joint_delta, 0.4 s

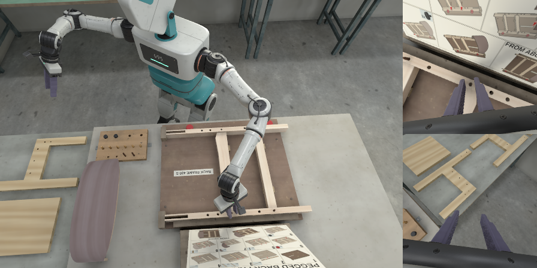R joints 93 76 -71 114 -106 93 55, 495 -418 1057, 47 -17 -87, -34 -94 0, 54. L joints 103 65 -115 67 -95 73 67, 523 604 895, 13 25 -96, 90 -44 1, 22. Torso joints 344. Base. Camera 731 573 1911, -41 -25 -88, -51 86 0

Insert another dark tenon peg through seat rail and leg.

L493466529391585559404500 B500500500
